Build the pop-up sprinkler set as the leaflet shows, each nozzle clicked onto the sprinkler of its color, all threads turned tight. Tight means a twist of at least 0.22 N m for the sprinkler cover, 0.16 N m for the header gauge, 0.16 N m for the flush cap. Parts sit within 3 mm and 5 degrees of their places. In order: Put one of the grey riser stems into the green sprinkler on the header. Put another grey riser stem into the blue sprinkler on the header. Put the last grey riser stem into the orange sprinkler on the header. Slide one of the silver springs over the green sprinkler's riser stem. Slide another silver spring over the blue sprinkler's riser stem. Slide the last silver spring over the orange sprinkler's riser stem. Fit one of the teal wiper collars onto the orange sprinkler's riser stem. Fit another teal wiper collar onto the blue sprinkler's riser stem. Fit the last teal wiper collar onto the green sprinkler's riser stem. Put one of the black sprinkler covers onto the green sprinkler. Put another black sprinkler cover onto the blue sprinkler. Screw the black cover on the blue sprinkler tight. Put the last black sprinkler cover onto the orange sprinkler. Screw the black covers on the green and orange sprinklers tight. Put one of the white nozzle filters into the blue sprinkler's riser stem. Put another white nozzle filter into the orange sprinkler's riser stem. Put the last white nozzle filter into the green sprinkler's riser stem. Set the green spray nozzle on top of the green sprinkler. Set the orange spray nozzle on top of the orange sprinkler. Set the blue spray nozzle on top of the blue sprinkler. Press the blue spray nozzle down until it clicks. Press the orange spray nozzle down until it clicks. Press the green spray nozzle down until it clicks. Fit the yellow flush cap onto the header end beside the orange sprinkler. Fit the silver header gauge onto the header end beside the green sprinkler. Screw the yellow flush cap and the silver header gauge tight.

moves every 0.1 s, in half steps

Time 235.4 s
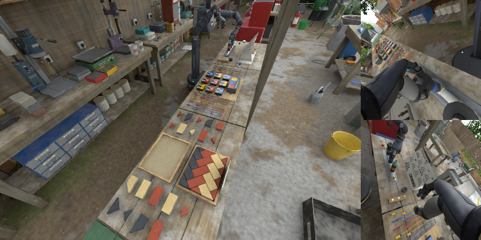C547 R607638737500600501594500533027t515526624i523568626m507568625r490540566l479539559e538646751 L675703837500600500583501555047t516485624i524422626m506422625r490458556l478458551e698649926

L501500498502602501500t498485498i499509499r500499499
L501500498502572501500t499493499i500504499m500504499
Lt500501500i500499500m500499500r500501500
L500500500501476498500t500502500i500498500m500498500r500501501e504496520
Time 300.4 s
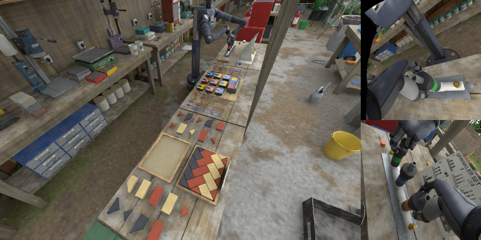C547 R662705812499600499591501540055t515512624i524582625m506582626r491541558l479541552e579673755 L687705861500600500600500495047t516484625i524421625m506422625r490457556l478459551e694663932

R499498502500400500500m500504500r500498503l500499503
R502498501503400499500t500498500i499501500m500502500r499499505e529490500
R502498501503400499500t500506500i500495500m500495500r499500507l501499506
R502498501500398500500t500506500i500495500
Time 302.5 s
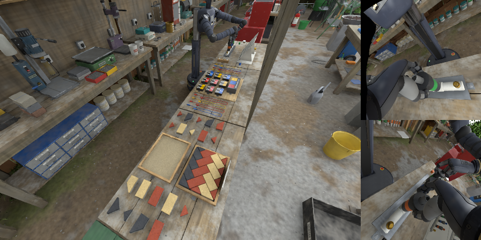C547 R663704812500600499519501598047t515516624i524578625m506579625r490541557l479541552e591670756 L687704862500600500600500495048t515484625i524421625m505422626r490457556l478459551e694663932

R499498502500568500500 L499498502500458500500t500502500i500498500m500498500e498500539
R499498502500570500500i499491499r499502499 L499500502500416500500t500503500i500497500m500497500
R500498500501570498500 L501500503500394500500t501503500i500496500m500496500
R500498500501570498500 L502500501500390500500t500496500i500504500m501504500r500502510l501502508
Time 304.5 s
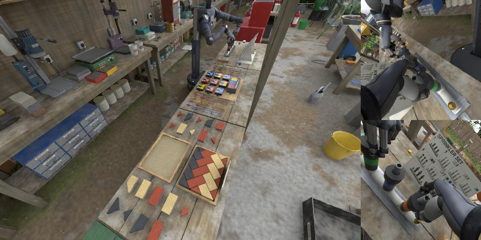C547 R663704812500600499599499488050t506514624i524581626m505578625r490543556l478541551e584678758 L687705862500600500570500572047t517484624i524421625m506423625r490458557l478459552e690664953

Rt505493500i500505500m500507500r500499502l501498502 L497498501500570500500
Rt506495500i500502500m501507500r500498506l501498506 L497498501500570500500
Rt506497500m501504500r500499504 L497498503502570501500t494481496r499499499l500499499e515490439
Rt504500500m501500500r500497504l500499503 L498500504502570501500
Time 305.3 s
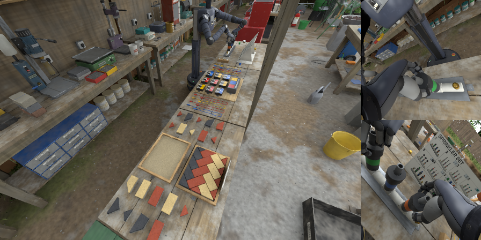C547 R663704812500600499599500488060t514509624i524584626m506584625r490539564l478539558e584678759 L687704862499600501600501497045t525482624i524422625m504422625r489457555l478458551e694663932

Rr500501501
Rr500501501
L500500496498504499500
Rl501500500
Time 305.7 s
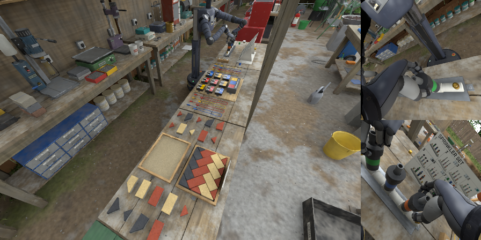C547 R662704812500600499599500488060t514509624i524584626m506584625r490540566l478539560e584678758 L687704862499600500600501497045t524482624i524422625m504422625r489457555l478458551e694663933

R500502496 Li500508499m503510498
hold
hold
hold
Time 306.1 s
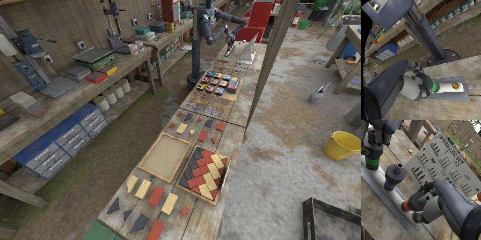C547 R662704812500600499599500488060t514509624i524584626m506584625r490540566l479539560e584678758 L687704863499600500600501496044t523482624i525423625m507421626r489457555l478458551e694663933

L500500496500500500500
Lt485483496i500505499
hold
hold
L500498491499502497500t492489498i500503500m500508498
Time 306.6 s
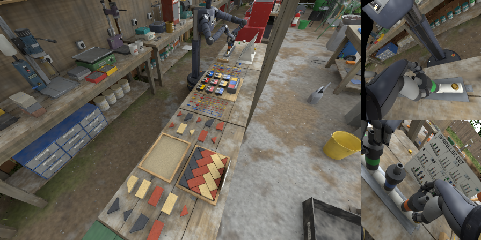C547 R662704812500600499599500488060t514509624i524584626m506584625r490540566l479539560e584678758 L687704863499600501600501497044t521481624i525424625m507421626r489457555l478458551e694663933

R501502498500492500500 L500498489499504497500t498498500i500501500m500502500
R501502498502454501500 Lt500501500i500499500m500499500
R499502497502414501500t501505500i499496500m500496500 Lt499503500i499498500m500498500
R498500495500400500500t500506500m500495500e474444466 Lt498503500i499497500m500497500
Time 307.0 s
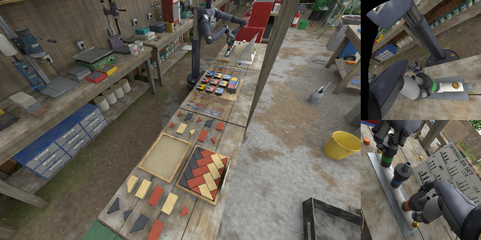C547 R662705812499600499598501522059t515510624i524583626m506584625r490540566l479539560e580673755 L687704862499600500600501495049t524484624i526422625m507419626r489457555l478458551e694663932

R499498497501404498500i500495500m500495500 Lt497505500i499495500m500495500r500500501l500501501
R502498501503432499500t500504500i500500499m501500500 L501500498t494506500i499494500m500496500r500502504l500502503
Rt500504501i500501500m500501500 Lt494505500i499495500m499499499r501503505l501502505
Rt500504500 Li499498500r500502506l502503504
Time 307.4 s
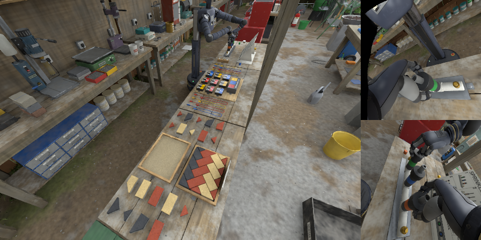C547 R663705812500600499576500565052t515515624i524582625m507581625r490540566l479539560e580667752 L687704862500600500600500495060t518490624i524415625m507415626r490459559l478460553e694663932

R498498499i500496500m500496499 Lt497500500l501501505
Rt501511498i500492499m500492498r500500497l500500498 Li500501500r500500502
Rt502517497i499489499m500489498 Li500501500r500500502l500500503
R500500500500516500500i499491499r500500497l501500497 Lr500500502
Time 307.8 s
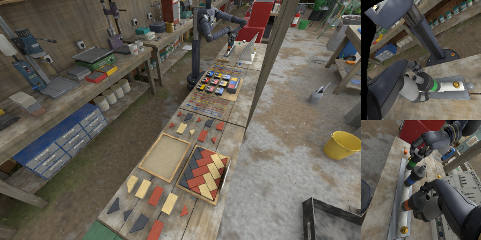C547 R663705812500600500576500565048t515517624i524580625m506579625r490540564l479539558e580667752 L687704862500600500600500495060t515491624i524415625m506416625r490460563l478461558e694663932

R500500500500538500500t502519496i499490499r500500497 Lr500500502
R500500500500552500500i499491499m499491498l501501498 Lr500500502
R500500500500556500500t507519497m499490498r500500497l500500498
R501500498500556500500t511518497l500500498
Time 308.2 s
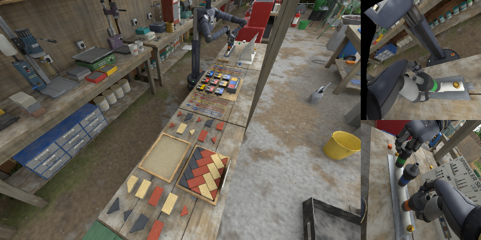C547 R663705812500600500593500536046t507518623i525579625m506579625r490540561l479540555e579670753 L687704862500600500600500495060t515490624i524416625m506416625r490460566l478461559e694663932

R500498500500556500500t514518497i497491499r500501497l500500498
R498498505500556500500
R498498510500556500500t516517497i498490499m500494499r500501498l500501498
R499498508500540500500
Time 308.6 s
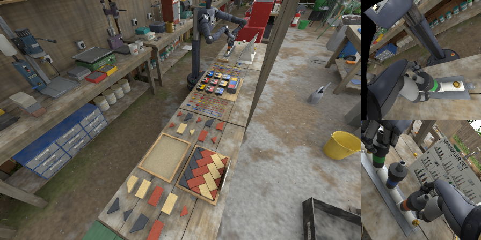C547 R663705810500600500600500495043t508519623i524579625m506575625r490541558l479540553e582675756 L687704861500600500600500495060t515490624i524416625m506416625r490460566l478461559e694663932

R500498511500516500500
R500500511500504500500t517517497i498490499m500496499r500501499l500501499
hold
R500498504500500500500
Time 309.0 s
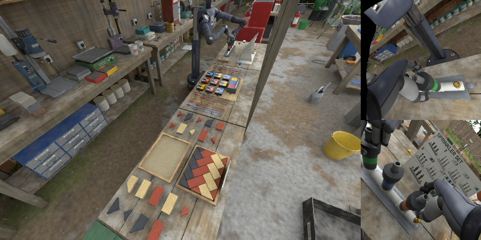C547 R662705810501600499599499488042t508519623i524578625m506574625r490542557l478541552e583676757 L687704861500600500600500495060t515490624i524416625m506416625r490460566l478461559e694663932

Rr499501499
hold
Rm499498499
hold
R501500512t508508499i499495499m500499500 L501488503
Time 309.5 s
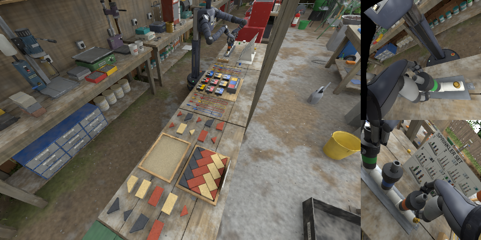C547 R662704810501600499599499488041t510519624i524578625m505573624r490543556l478542551e583676757 L687704861500600500600500495060t515490624i524416625m506416625r490460566l478461559e694663932

R502500516t499500500i500499500m501500500 L501468503
R502500516501500503500t500499500i500502500m501502500 L500446504e514456504
R501500513t502498500i500503500m501503500 L500426504500498500500e515444505
R500488511t503497500i500504500m500504500 L503422512500490500500e509458519
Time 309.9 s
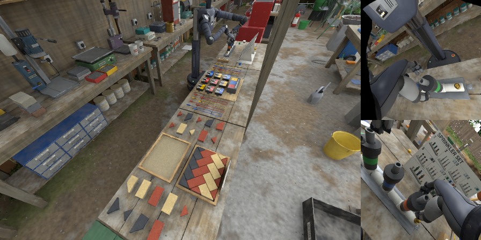C547 R663705811500600499599500488047t507516623i523580625m506576624r490543556l478542551e584676757 L687693862500600500600500496060t515490624i524416625m506416625r490460566l478461559e697655932

R499466506t505493500i500507500m500508500r500499502l500500501 L507434529500476500500e503472543
R499444502t506493501i500503500m500508501r501497503l500499504 L512446543500466500500
R499426502t506495501r500498506l500499503 L515452550499462502500
R496436489500498500500t504512501i500490500m500490501r500499508l501498507 L515454555499462502500
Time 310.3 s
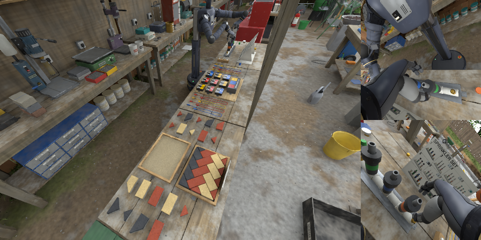C547 R663693812500600500599500488062t514508624i523585625m506585625r490540559l478541554e589672756 L689680870500600500598500519060t515490624i524416625m506416625r490460566l478461559e696650944

R488468464500496500500t501514500i500488500 L515456555500464500500
R480502436500494500500t500512500i500488500m500488500 L513458554500464500500
R476528417500494500500t500503500i500495500 L513460554500464500500
R474544407500492500500t500502500i500495500m500495500 L514460557500464500500
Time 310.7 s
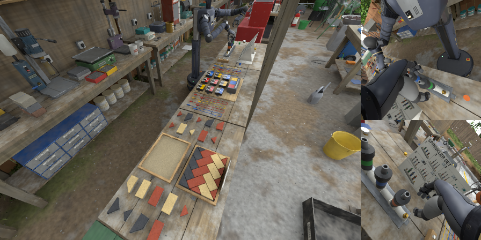C547 R659692799500600500600500492035t515522625i523572626m506571626r490540566l479539560e576667751 L692671883500600499589500545060t515490624i524416625m506416625r490460566l478461559e692646961

R474550407500492500500t500503500 L517462560500464500500e468472571
R475552410500492500500t500501500i500498500 L517462560500462500500
R477550411500492500500t500508498i500496499m500496498r500500499l500500499 L517462560501462503500
R475550410500492500500t500502500i500499500m501500500r500500501l501500500 L517462560501464503500
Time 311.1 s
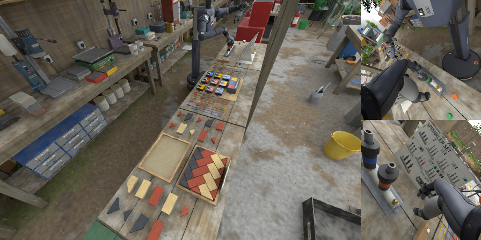C547 R654703779500600500600500498028t515525624i523568625m506567625r490540566l478539559e555659749 L696662896500600499572501569060t515490624i524416625m506416625r490460566l478461559e684641976

R473552409500492500500 L517466560500464500500
R473552409500492500500m500502501r500500501 L517466560500464500500
R475550410500492500500 L517466560500464500500
R479548416500494500500 L517468560500462500500
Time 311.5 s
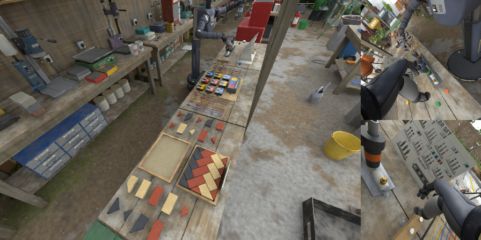C547 R648714759500600500600500505028t515525625i523568625m506568626r490540566l479539560e546653749 L699654909500600499551501586060t515490624i524416625m506416625r490460566l478461559e674637988

R481542426498494499500 L518472563500462500500
R481536439498494499500 L519474565502464501500
R485528451500496500500 L519476565502464501500
R491518467500498500500 L517478565500464500500
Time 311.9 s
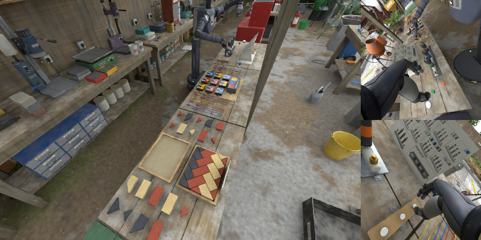C547 R644722745500600500600500508028t515525625i523568625m506568626r490540566l479539560e544652750 L703648924499600499524501597060t515490624i524416625m506416625r490460566l478461559e663635996

R498508486 L517478565501464498500
L518476567501464498500
L518476567500464500500
L519478565500464500500
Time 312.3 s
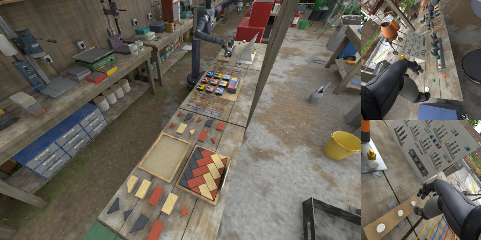C547 R644723743500600500600500509028t515525625i523568625m506568626r490540566l479539560e545653750 L707643938500600499496501600060t515490624i524416625m506416625r490460566l478461559e653633999

L519478565502462501500
L515478559502466501500
L513482550500472500500
L509488535500480500500
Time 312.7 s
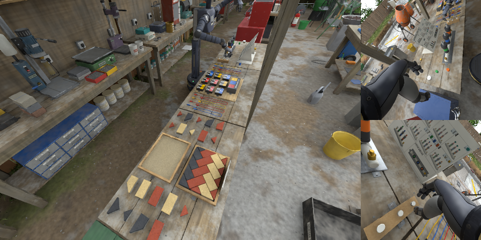C547 R644723743500600500600500509028t515525625i523568625m506568626r490540566l479539560e545653750 L711639951500600499471501596060t515490624i524416625m506416625r490460566l478461559e647632999

L504494515
hold
hold
hold
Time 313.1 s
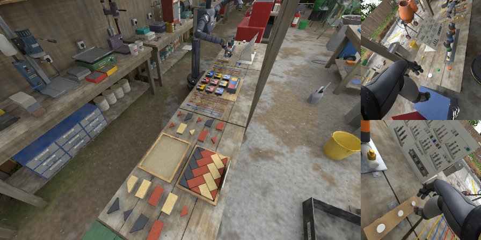C547 R644723743500600500600500509028t515525625i523568625m506568626r490540566l479539560e545653750 L711638953500600499467501594060t515490624i524416625m506416625r490460566l478461559e646632999

hold
R497498501 L501500498
hold
hold
hold
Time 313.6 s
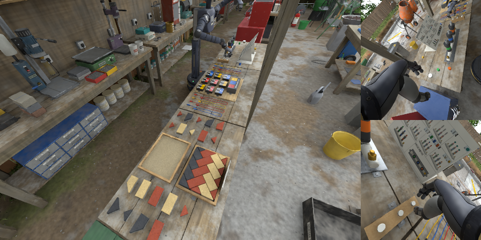C547 R644723743500600500600500509028t515525625i523568625m506568626r490540566l479539560e544653750 L711638953500600499467501594060t515490624i524416625m506416625r490460566l478461559e647632999

R501510503
R503520503e507502499
R501530503e509508500
R502532501
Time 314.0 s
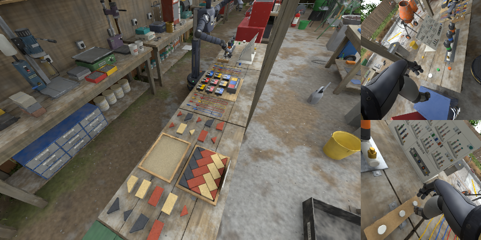C547 R644727744500600500600500509028t515525625i523568625m506568626r490540566l479539560e546654750 L711638953500600499467501594060t515490624i524416625m506416625r490460566l478461559e647632999

R499528502
R498520499t500505500i500495500m500495500
R500512500t500506500m500494500
R500506500500498500500t500506500i500494500m500494500
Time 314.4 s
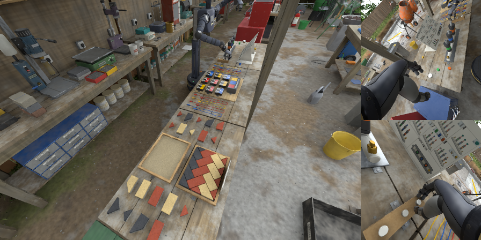C547 R644731744500600500600500508023t515527625i523564626m506565626r490540566l479539560e546656750 L711638953500600499467501594060t515490624i524416625m506416625r490460566l478461559e647632999

Rt500506500i500494500m500494500
Rt500507500i500494500m500494500
Rt500508499i500494500m500494500
Rt500509499i500494500m500494500
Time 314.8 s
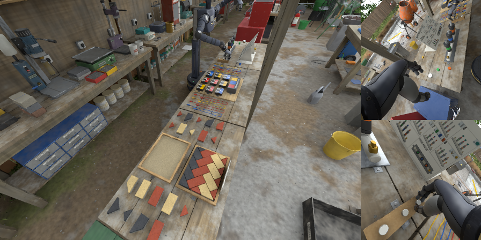C547 R644731744500600500600500509012t515530626i524558626m506557626r490540566l479539560e546656750 L711638953500600499467501594060t515490624i524416625m506416625r490460566l478461559e647632999

Rt500509499i500494500m500497500
Rt500507498i500498499m500498498
R500508500t500511496i499497497m500496497r500500498l500500498
Rt501515495i498495497m500494497r500500497l500500497
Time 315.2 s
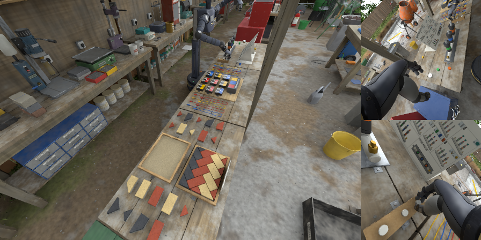C547 R644731744500600500600500509009t515532625i524556626m506556625r490540566l479539559e546656750 L711638953500600499467501594060t515490624i524416625m506416625r490460566l478461559e647632999

Rr500500497
Rr500500497l501500497
R502504501i499494498r500500497
R500486500m499494497r500500497l501501498
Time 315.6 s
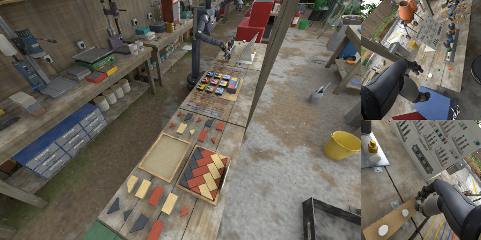C547 R644731744500600500600500509008t515533625i524556625m506556626r490540562l479539556e547656750 L711638953500600499467501594060t515490624i524416625m506416625r490460566l478461559e647632999

R501464503r500500497l500500498
R506442507t501511497m500495497l500500498
R512432517r500501497l500500498
R525430537t501510497i499495498m500496498l500501498
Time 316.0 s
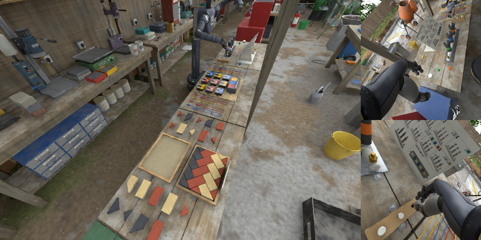C547 R645720746500600500600500509008t515533625i524556625m506556625r490540559l479540553e545652749 L711638953500600499467501594060t515490624i524416625m506416625r490460566l478461559e647632999

R537432558
R548436570r500501499l500501499
R549440571l500501499
R549442572
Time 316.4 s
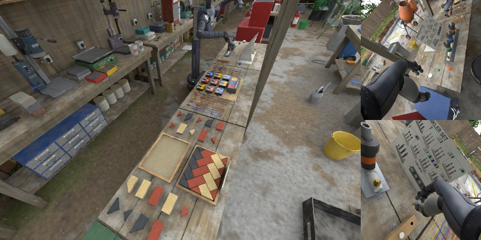C547 R655706760500600500600500509008t515533625i524556625m506556625r490541557l478541551e551655748 L711638953500600499467501594060t515490624i524416625m506416625r490460566l478461559e647632999

R547444576r499502499
R545448580
R543448581502500501500e574516501
R538450585
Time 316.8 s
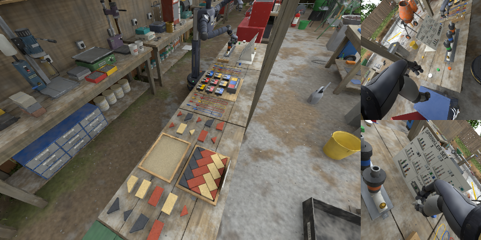C547 R664694777500600500600500509008t515533625i524556625m506556625r490543556l478541551e566660748 L711638953500600499467501594060t515490624i524416625m506416625r490460566l478461559e647632999

R533452587
R527456591
R523458594
R518462596
